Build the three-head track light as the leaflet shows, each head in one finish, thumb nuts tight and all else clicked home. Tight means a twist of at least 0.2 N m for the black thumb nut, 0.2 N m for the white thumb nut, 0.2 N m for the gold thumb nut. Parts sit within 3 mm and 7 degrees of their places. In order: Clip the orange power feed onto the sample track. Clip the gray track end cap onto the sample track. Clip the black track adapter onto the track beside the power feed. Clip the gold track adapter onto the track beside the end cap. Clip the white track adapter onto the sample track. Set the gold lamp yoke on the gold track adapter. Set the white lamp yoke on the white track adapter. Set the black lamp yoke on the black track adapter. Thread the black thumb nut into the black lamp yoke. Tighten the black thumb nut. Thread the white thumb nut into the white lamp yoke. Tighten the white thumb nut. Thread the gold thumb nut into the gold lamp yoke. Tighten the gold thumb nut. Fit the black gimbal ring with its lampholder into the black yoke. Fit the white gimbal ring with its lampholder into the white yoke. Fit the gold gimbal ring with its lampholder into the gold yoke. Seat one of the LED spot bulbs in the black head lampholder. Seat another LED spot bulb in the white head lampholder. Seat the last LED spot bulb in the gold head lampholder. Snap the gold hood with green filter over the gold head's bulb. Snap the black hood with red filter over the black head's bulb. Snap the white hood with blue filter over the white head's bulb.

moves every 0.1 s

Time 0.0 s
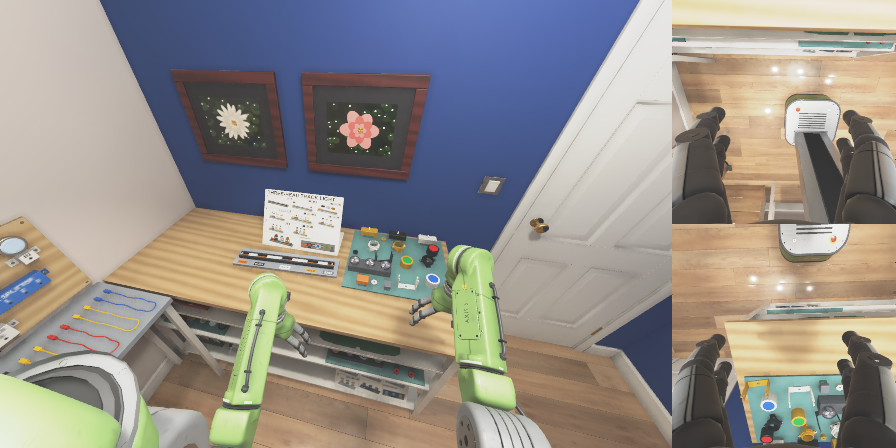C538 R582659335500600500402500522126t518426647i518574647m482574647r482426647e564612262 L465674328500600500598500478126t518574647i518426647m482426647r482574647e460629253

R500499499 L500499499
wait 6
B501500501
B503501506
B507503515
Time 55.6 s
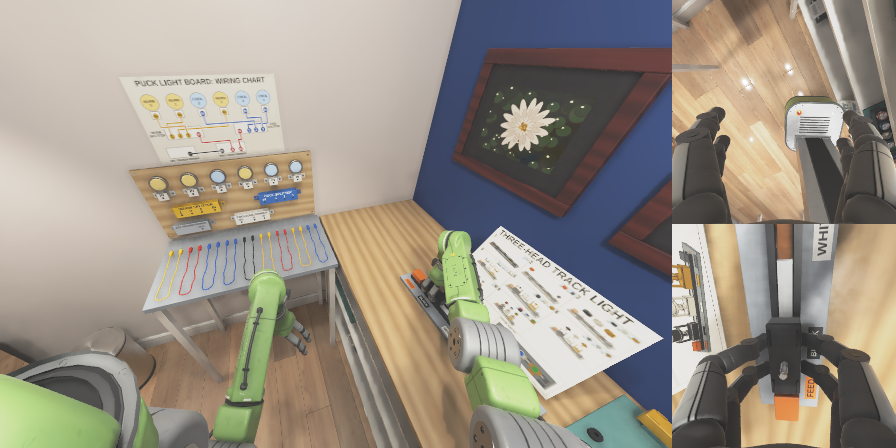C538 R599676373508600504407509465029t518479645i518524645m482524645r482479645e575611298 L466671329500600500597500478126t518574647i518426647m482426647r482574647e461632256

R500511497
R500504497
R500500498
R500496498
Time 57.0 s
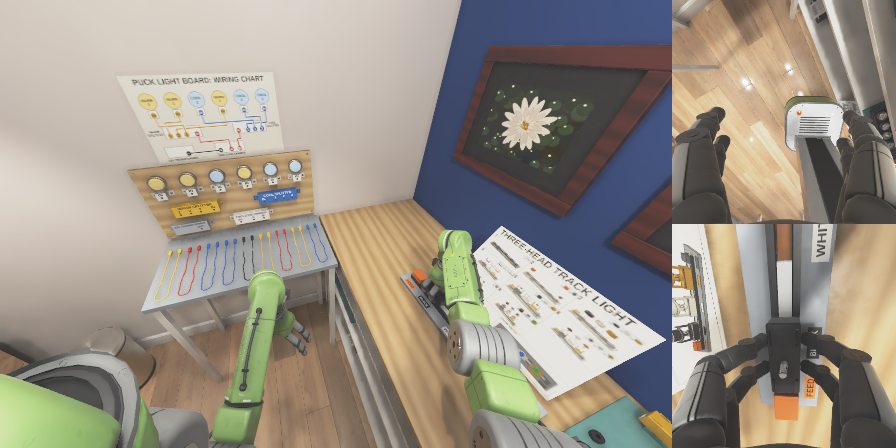C538 R598675371508600503407508465034t518476646i518526647m482526646r482476646e574612295 L465671328500600500597500478126t518574647i518426647m482426647r482574647e460632254

R500489498t500495500i500505500m500505500r500494500
R500476498t500492500i500506500m500507500r500491500
R501466497t500494501i500504500m500504500r500493500
R502464493m500501500r500497500
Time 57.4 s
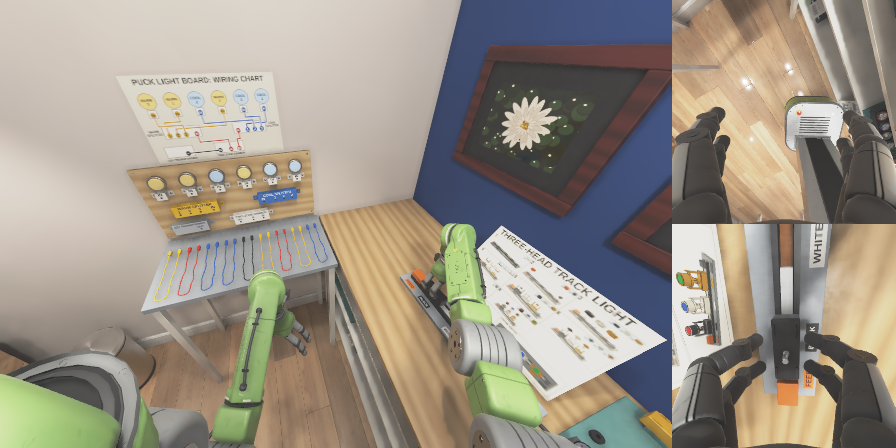C538 R598667371508600503407508465046t518469646i518531646m482532646r482469646e574610294 L465671328500600500597500478126t518574647i518426647m482426647r482574647e460632254

R507470484
R513477474
R520484462
R524488454
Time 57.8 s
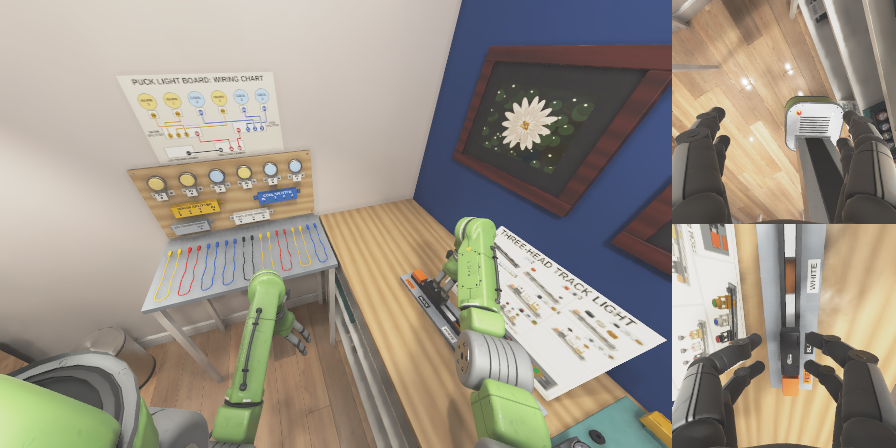C538 R603657361508600503407509465048t518468646i518532646m482532646r482468646e575612287 L466671328500600500597500478126t518574647i518426647m482426647r482574647e460631254

R527490450499501500500
R527490450
R528490451
R529490452
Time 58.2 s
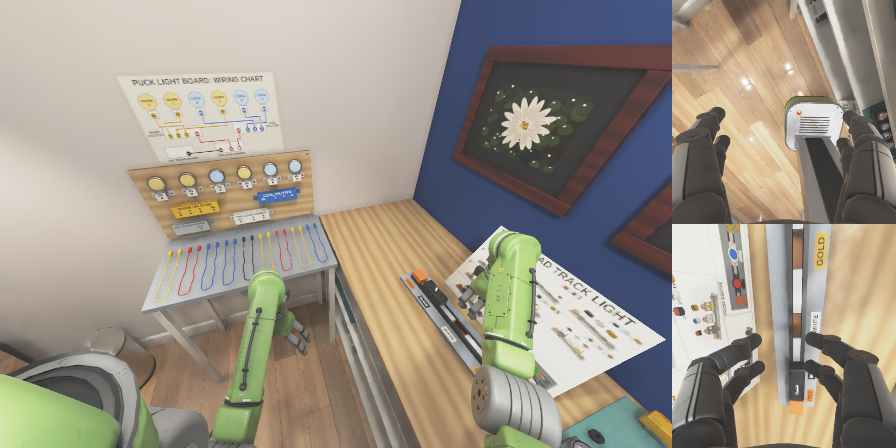C538 R614653341508600504406509466048t518468646i518532646m482532646r482468646e578615273 L465671328500600500597500478126t518574647i518426647m482426647r482574647e460632255

R530490452
R531491453499501500500
R532491454
R533490454
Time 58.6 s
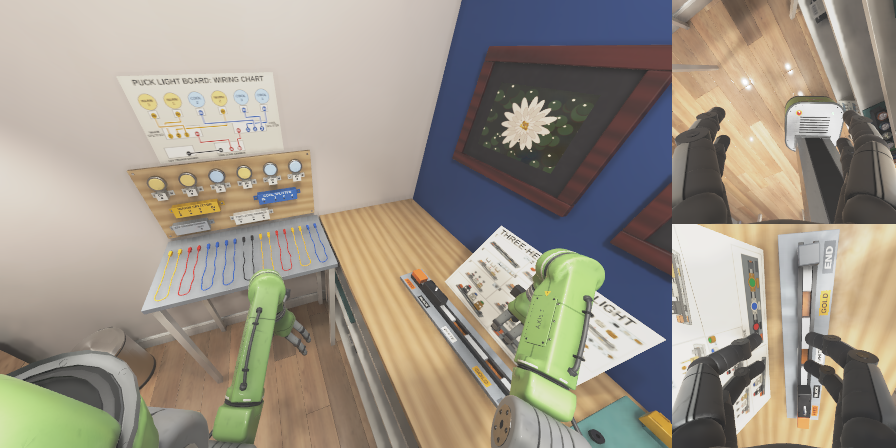C538 R627648322508600504406509467048t518468646i518532646m482532646r482468646e580615262 L465671328500600500597500478126t518574647i518426647m482426647r482574647e460632255

R534490454
R535490456499501500500
R536490458
R538490459
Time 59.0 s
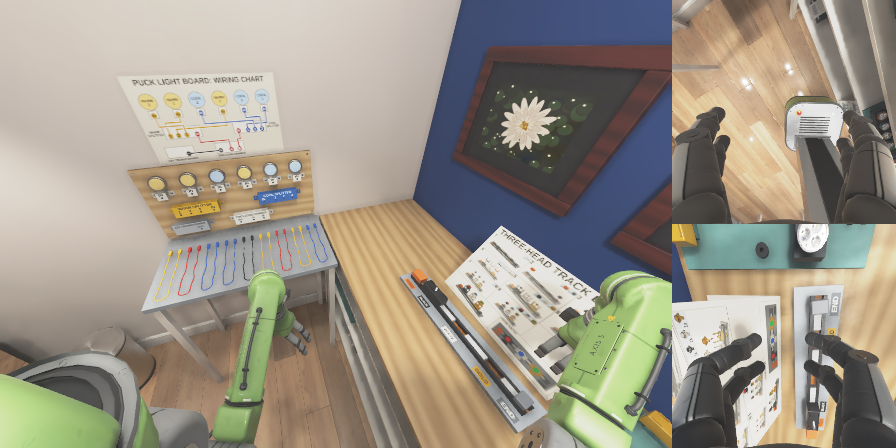C538 R642644304508600504406509467048t518468646i518532646m482532646r482468646e584612254 L465671328500600500597500478126t518574647i518426647m482426647r482574647e460632255

R540491460
R541492462499501499500e518484490 Le500501500
R542499465
R543507468
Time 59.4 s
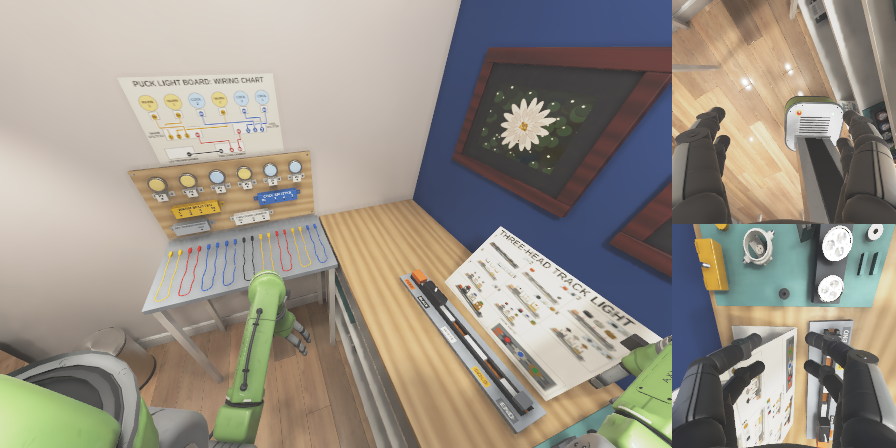C538 R659643288508600503406508468048t518468646i518532646m482532646r482468646e592607250 L465672328500600500597500478126t518574647i518426647m482426647r482574647e460633255

R544516472
R545519476500501499500
R546522480
R547523484
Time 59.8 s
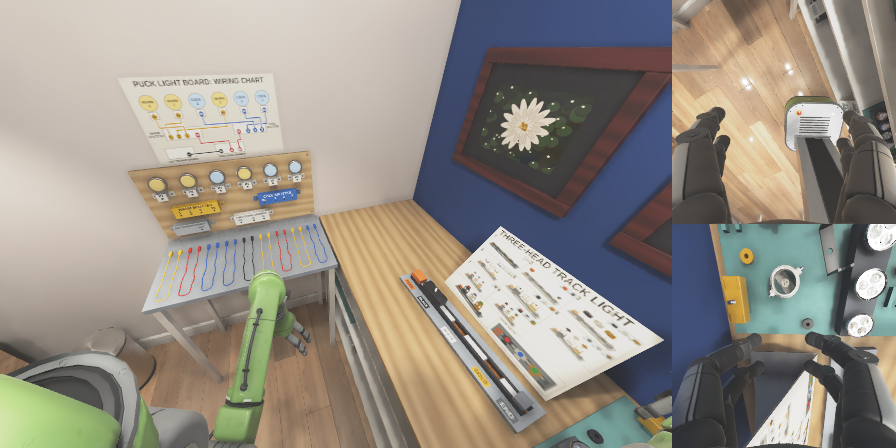C538 R678651278507600502405507469048t518468646i518532646m482532646r482468646e605608249 L465672328500600500597500478126t518574647i518426647m482426647r482574647e460633255

R547522489
R545521493
R539519497
R533516500
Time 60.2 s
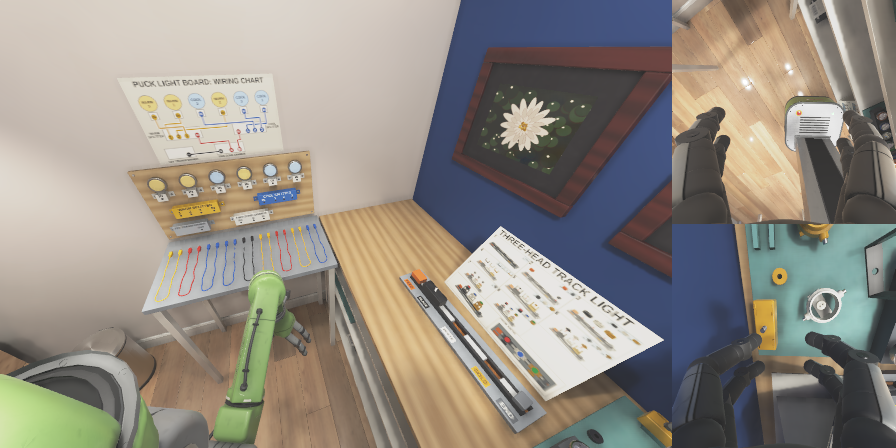C538 R697660274506600502405507469048t518468646i518532646m482532646r482468646e620604249 L465672328500600500597500478126t518574647i518426647m482426647r482574647e459633255

R524513502501501497500
R516510502
R507506501
hold
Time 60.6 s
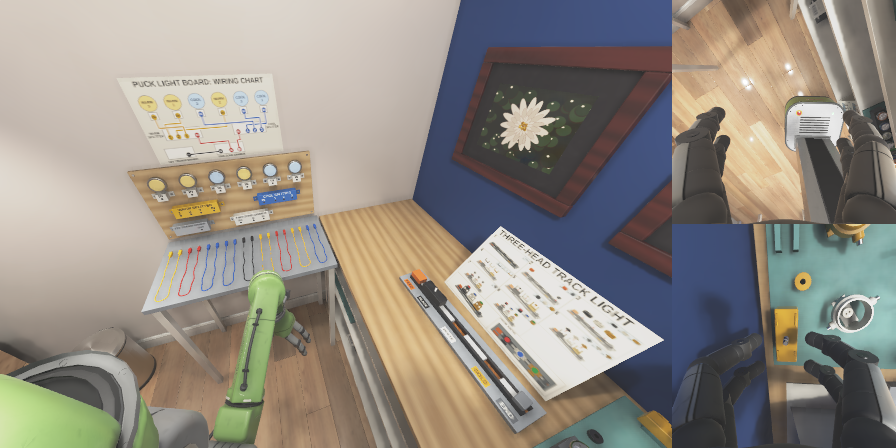C538 R705665275508600503405509469048t518468646i518532646m482532646r482468646e626600250 L465672328500600500597500478126t518574647i518426647m482426647r482574647e459633255

hold
hold
R499499500500500500500
R499500500
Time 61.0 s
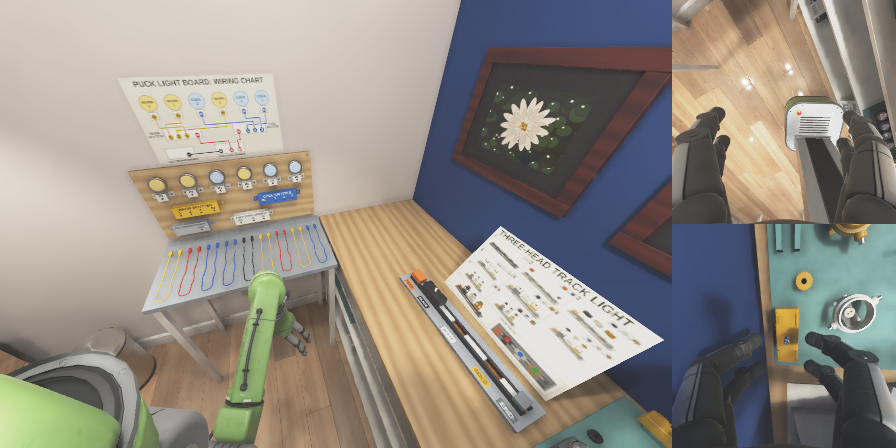C538 R705665275509600503405509470048t518468646i518532646m482532646r482468646e626600250 L465672328500600500597500478126t518574647i518426647m482426647r482574647e460633255

R499505500
R498511500
R499516500
R499521500
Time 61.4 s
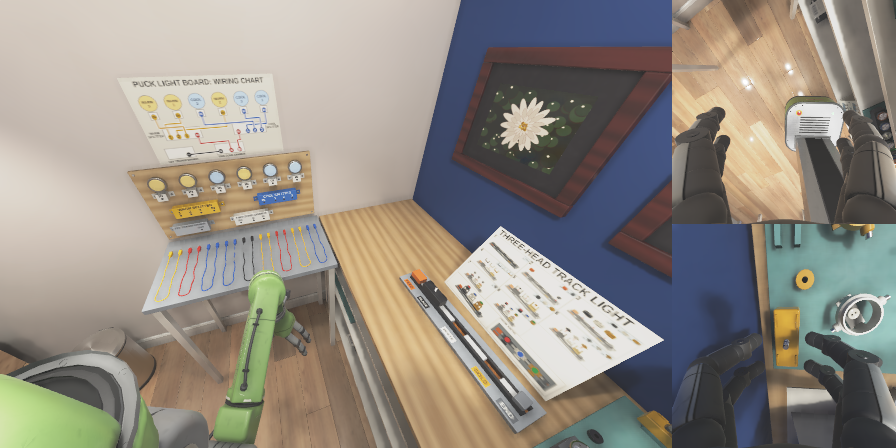C538 R705670275508600503405509469048t518468646i518532646m482532646r482468646e626601251 L465672328500600500597500478126t518574647i518426647m482426647r482574647e460633255

R499523499
R498523499
R498516499
R499508500
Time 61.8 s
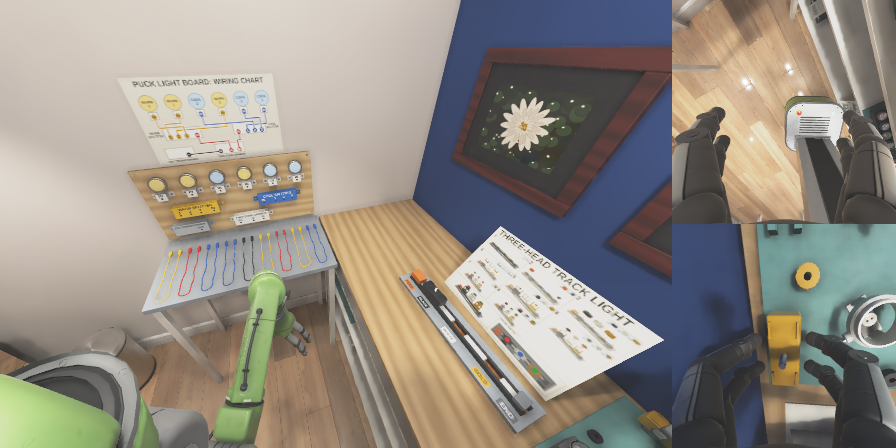C538 R705679275508600503405509469048t518468646i518532646m482532646r482468646e627603251 L465672328500600500597500478126t518574647i518426647m482426647r482574647e459633255

hold
R498500499
hold
hold
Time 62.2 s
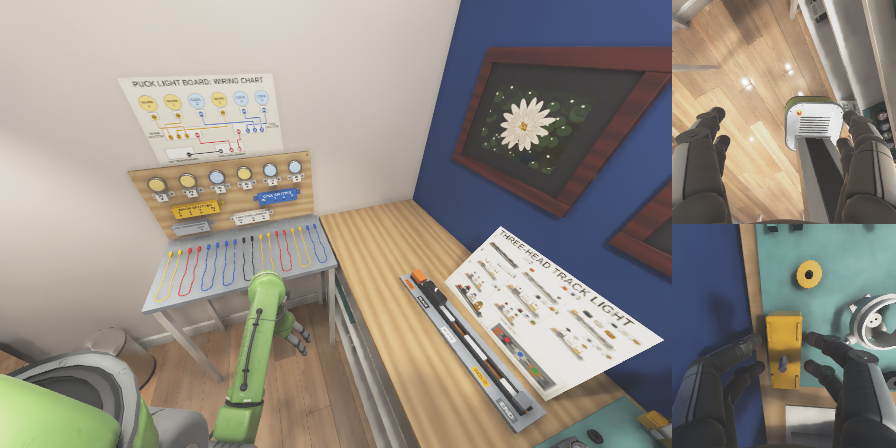C538 R705680275509600503405509470048t518468646i518532646m482532646r482468646e627603251 L465672328500600500597500478126t518574647i518426647m482426647r482574647e460633255

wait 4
R497498499t500505500i500495500m500496500r500504500
hold
R498499499t500505500m500496500r500504500
Rt500505500i500495500m500496500r500504500
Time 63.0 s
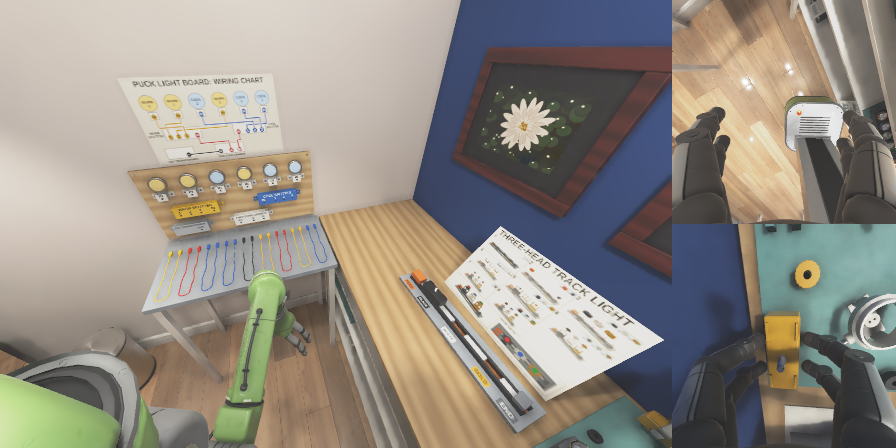C538 R705680275509600503405509469038t518473646i518527646m482528646r482472646e627604251 L465672328500600500597500478126t518574647i518426647m482426647r482574647e460633255

Rt500505500m500496500r500504500
Rt500505500i500496500m500496500r500504500
Rt500499500i500501500m500496500r500504500
Rt500501500i500498500m500499500r500501500
Rt500515495i500480493m500481494r500518494
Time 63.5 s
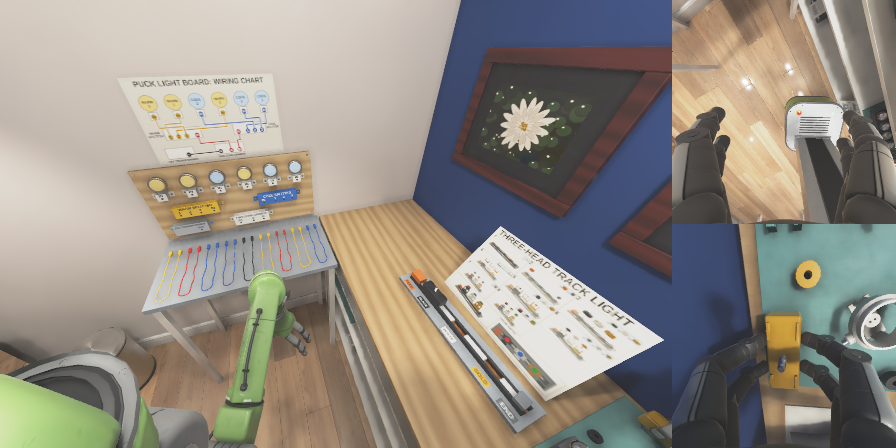C538 R705680275509600503405509469033t518476647i518525647m482525646r482475647e627604251 L465672328500600500597500478126t518574647i518426647m482426647r482574647e460633255

Rt500528488i500462482m500465483r500536483
Rt500535481i500453472m500455473r500546473
Rt500534482i500454473r500544474
Rt500533483
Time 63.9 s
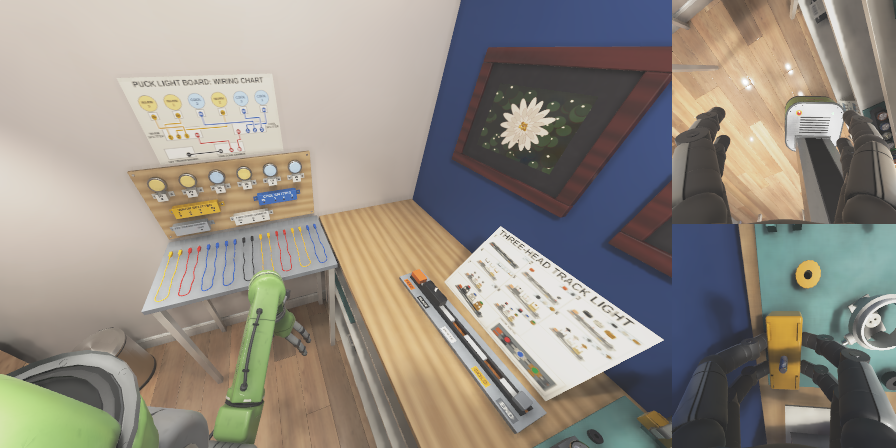C538 R705680275509600503405509469029t518479646i518524646m482523646r482478645e627604251 L465672328500600500597500478126t518574647i518426647m482426647r482574647e460633255

Rt500532483m500455474r500543475
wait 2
R498488499
R497477500
R493467501
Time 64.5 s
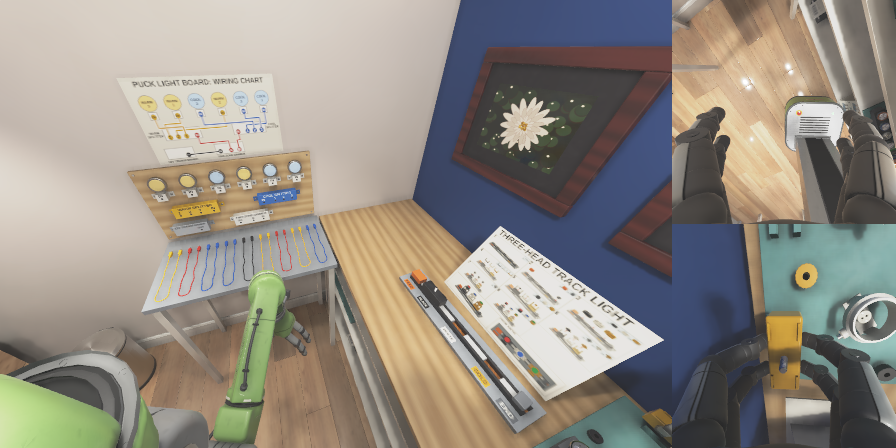C538 R704674276509600503405509469029t518479646i518524646m482523646r482478645e626604251 L465672328499600500597501478126t518574647i518426647m482426647r482574647e459633255

R487461502
R477459504
R467461508
R459464510500499501500
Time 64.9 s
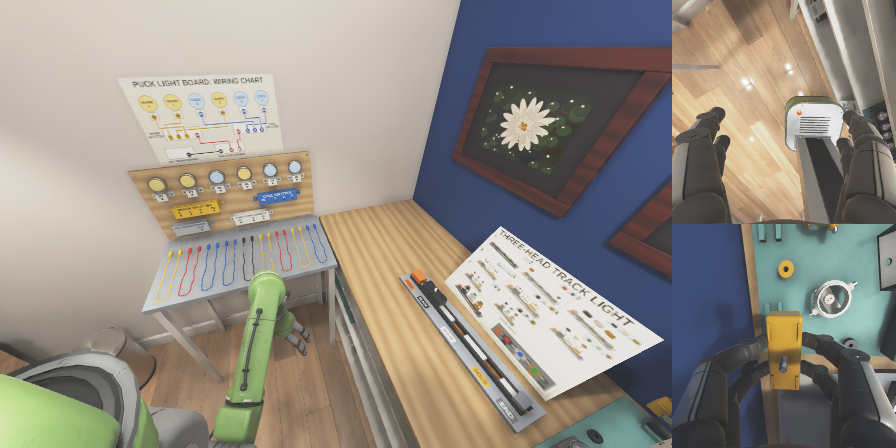C538 R694658278510599503405510470029t518479646i518524646m482523646r482478645e618606250 L465672328499600500597501478126t518574647i518426647m482426647r482574647e459633255

R457465512
R456466513499499501500
R456466514499499502500
R456468514499499502500
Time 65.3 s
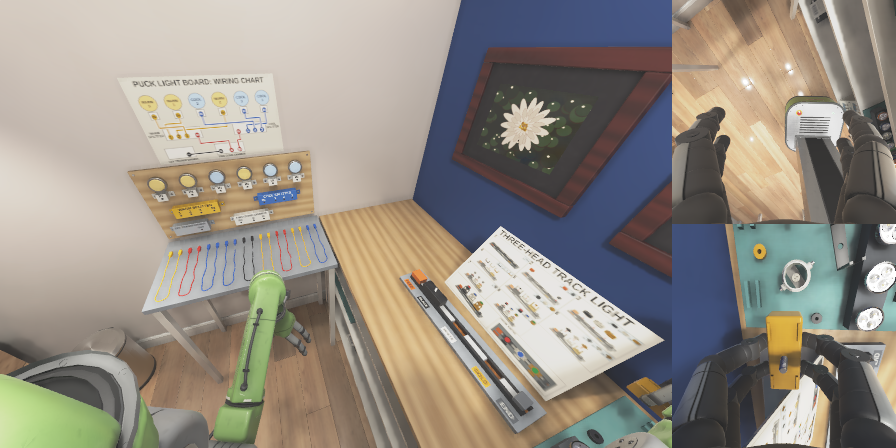C538 R677644284510599503406510468029t518479646i518524646m482523646r482478645e606607251 L465672328499600500597501478126t518574647i518426647m482426647r482574647e460633255

R457470515
R458481516500499502500
R459495516500498502500
R458511517
